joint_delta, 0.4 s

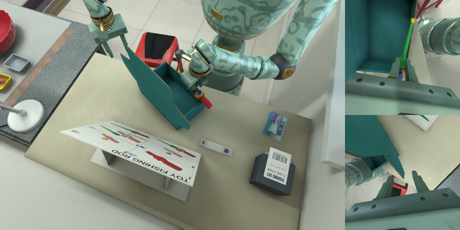R joints 56 13 -42 76 99 -135 16, 529 -116 1024, 0 12 -99, 96 -27 -3, 51. L joints 18 15 -30 110 85 -142 2, 367 130 916, -1 -13 -99, -100 5 1, 15. Torso joints 438. Base. Camera 670 422 1581, -22 -34 -92, -78 62 -4

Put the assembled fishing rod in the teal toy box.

L544445480436462513529485 B500500500
